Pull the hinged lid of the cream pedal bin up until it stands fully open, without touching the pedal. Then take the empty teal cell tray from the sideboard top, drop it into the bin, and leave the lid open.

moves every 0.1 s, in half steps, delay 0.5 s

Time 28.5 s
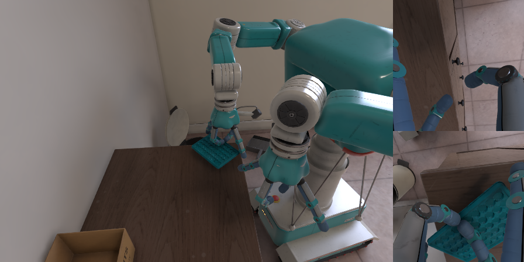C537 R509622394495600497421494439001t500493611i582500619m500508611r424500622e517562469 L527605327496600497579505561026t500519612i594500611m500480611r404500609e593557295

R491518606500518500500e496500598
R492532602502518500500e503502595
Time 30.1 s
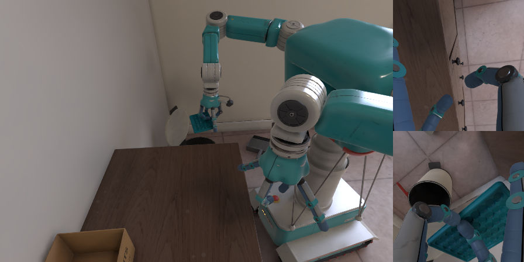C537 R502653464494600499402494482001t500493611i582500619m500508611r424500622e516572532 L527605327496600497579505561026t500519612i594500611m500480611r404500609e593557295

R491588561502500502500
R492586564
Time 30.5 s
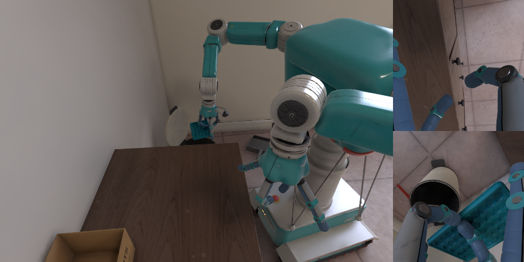C537 R500673477495600499401495486001t500493611i582500619m500508611r424500622e519582538 L527605327496600497579505561026t500519612i594500611m500480611r404500609e593557295

R492582568
R492582570
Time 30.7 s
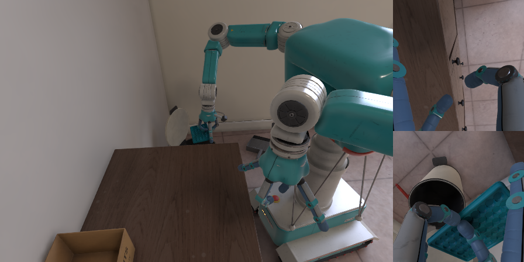C537 R498685485495600499401495486001t500493611i582500619m500508611r424500622e521589540 L527605327496600497579505561026t500519612i594500611m500480611r404500609e593557295

R494578570
R494576568
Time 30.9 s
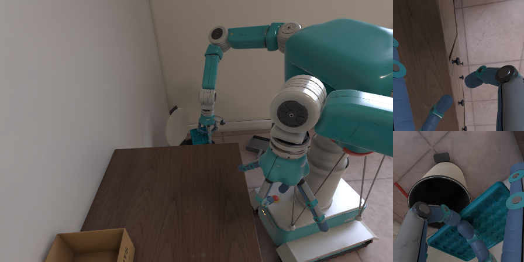C537 R498695491495600500401495486001t500493611i582500619m500508611r424500622e522593542 L527605327496600497579505561026t500519612i594500611m500480611r404500609e593557295

R495568560
R494558548
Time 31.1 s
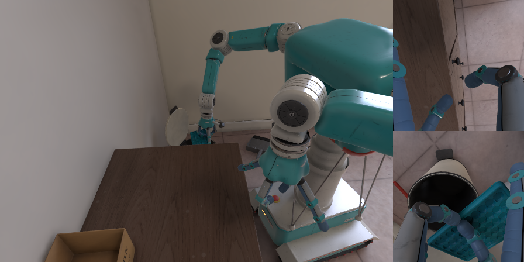C537 R497704498495600500401495486001t500493611i582500619m500508611r424500622e524598543 L527605327496600497579505561026t500519612i594500611m500480611r404500609e593557295

R496546532
R500534518
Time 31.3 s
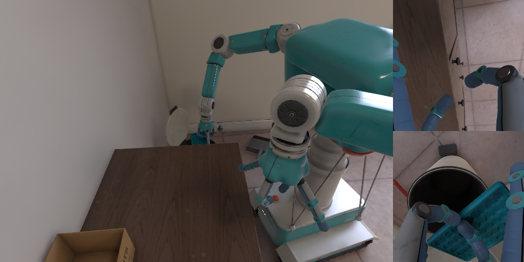C537 R496713506495600500401495486001t500493611i582500619m500508611r424500622e525603543 L527605327496600497579505561026t500519612i594500611m500480611r404500609e593557295

R501520508
R500508502
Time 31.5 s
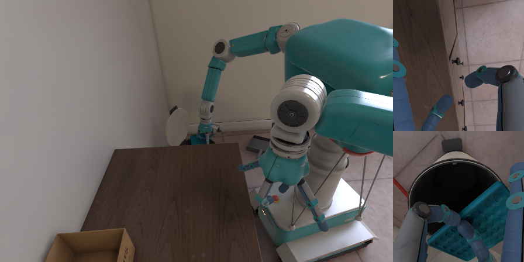C537 R495722513495600500401495486001t500493611i582500619m500508611r424500622e527609542 L527605327496600497579505561026t500519612i594500611m500480611r404500609e593557295

hold
hold
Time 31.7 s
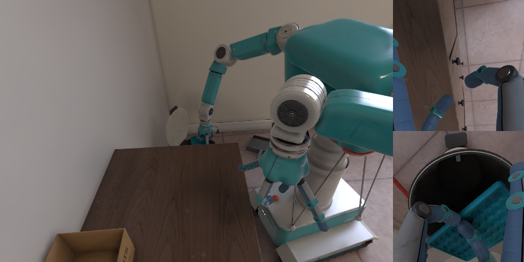C537 R495726517495600499401495486001t500493611i582500619m500508611r424500622e528611542 L527605327496600497579505561026t500519612i594500611m500480611r404500609e593557295

hold
Rt500502498m500496497
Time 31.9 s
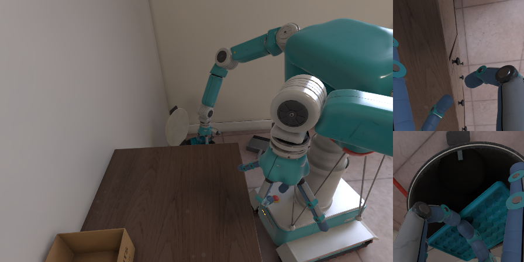C537 R494731519495600499401495486001t500493611i582500619m500508611r424500622e529616540 L527605327496600497579505561026t500519612i594500611m500480611r404500609e593557295

Rt500501500m500499500
R500496500t500498500m500502500
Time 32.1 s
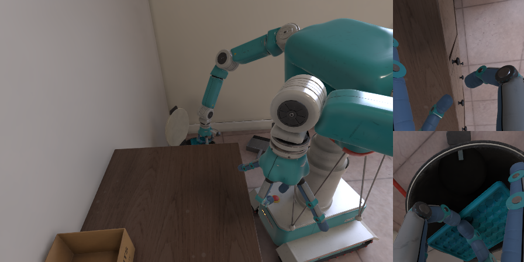C537 R494732519495600499401495485001t500493611i582500619m500508611r424500622e529616540 L527605327496600497579505561026t500519612i594500611m500480611r404500609e593557295

Rt500497500m500503500
Rt500493500i503500498m500506500r496500498
Rt500486500i508500494m500514500r488500494
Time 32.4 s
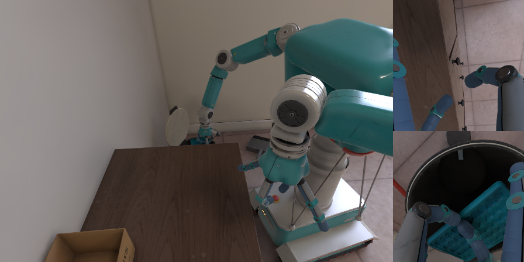C537 R494732519495600499401495486001t500493611i582500619m500508611r424500622e529616540 L527605327496600497579505561026t500519612i594500611m500480611r404500609e593557295

Rt500483500i511500492m500516500r484500491
Rr486500491
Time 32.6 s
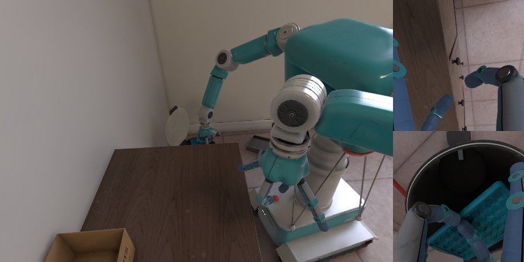C537 R494732519495600500401495486001t500493611i582500619m500508611r424500622e529616540 L527605327496600497579505561026t500519612i594500611m500480611r404500609e593557295

Ri507500494r492500493
Ri505500496r494500495
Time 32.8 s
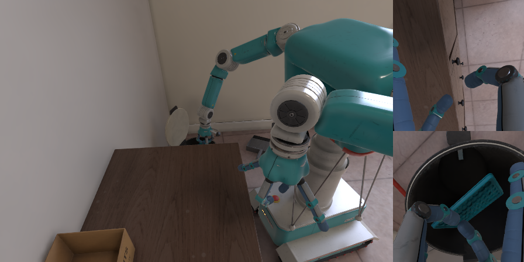C537 R494732519495600500401495486005t500491611i582500619m500510611r424500622e529616540 L527605327496600497579505561026t500519612i594500611m500480611r404500609e593557295

hold
R502496500
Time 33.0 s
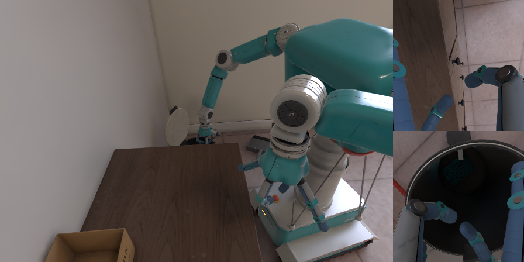C537 R494732519495600500401495486015t500486611i584500618m500514611r420500620e529616540 L527605327496600497579505561026t500519612i594500611m500480611r404500609e593557295

R502490500
R502478500
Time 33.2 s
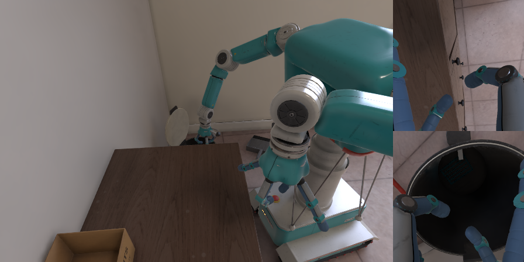C537 R494732519495600500401495486035t500475611i591500613m500523611r410500614e529616540 L527605327496600497579505561026t500519612i594500611m500480611r404500609e593557295

R502464498e493466511
R506448497
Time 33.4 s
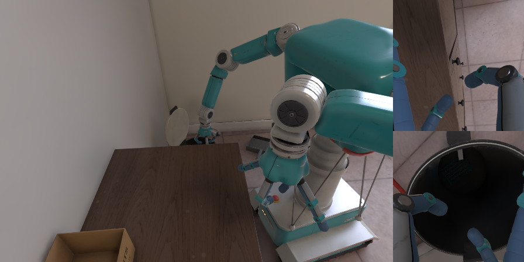C537 R494732519495600500401495486040t500473611i594500610m500526611r407500611e529616540 L527605327496600497579505561026t500519612i594500611m500480611r404500609e593557295

R513438491
R524432487
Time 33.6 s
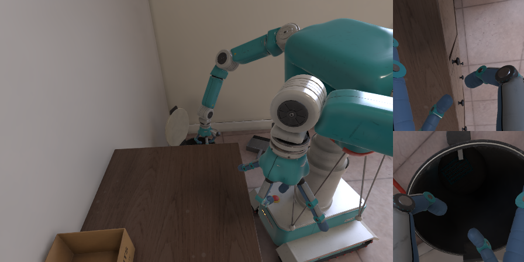C537 R494732519495600500401495486040t500473611i596500608m500526611r404500609e529616540 L527605327496600497579505561026t500519612i594500611m500480611r404500609e593557295

R528436483
R530448483
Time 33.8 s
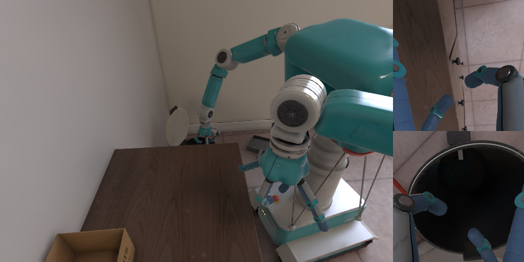C537 R494730519495600499401495486040t500473611i596500609m500526611r404500609e529614541 L527605327496600497579505561026t500519612i594500611m500480611r404500609e593557295

R526464485
R520476488
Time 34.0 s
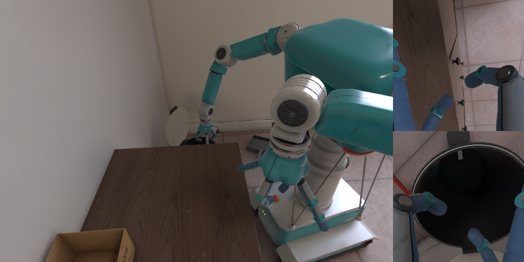C537 R495725519494600500401494486040t500473611i596500609m500526611r404500609e528609543 L527605327496600497579505561026t500519612i594500611m500480611r404500609e593557295

R513486493
hold
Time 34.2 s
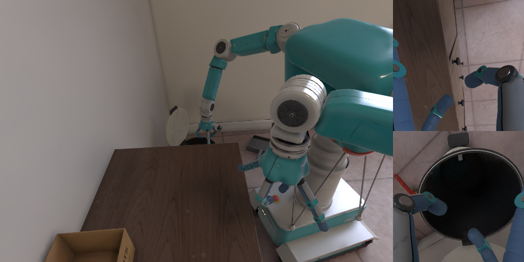C537 R497718517494600500401494486040t500473611i596500609m500526611r404500609e528603546 L527605327496600497579505561026t500519612i594500611m500480611r404500609e593557295

hold
hold
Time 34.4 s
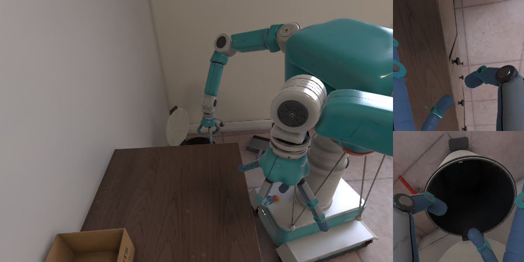C537 R500713516494600500401494486040t500473611i596500609m500526611r404500609e529599549 L527605327496600497579505561026t500519612i594500611m500480611r404500609e593557295

hold
hold
